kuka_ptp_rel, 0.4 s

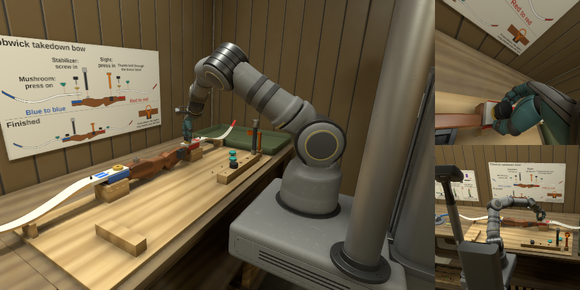R joints -21 52 -61 87 58 34 -16, 583 -200 112, -1 2 -100, 80 -61 -2, 34, tips 13 16 104, 21 62 105, 6 62 105. Torso joints 581. Base. Camera -30 578 388, 50 -82 -29, -85 -53 3

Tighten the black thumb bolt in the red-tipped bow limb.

PTP_REL {A1 24.71, A2 3.17, A3 19.04, A4 -17.34, A5 3.93, A6 26.18, A7 -48.02}
GRIP(32.9)
SET_middle({middle_x -1.1, middle_y 0.6, middle_z 0.1})
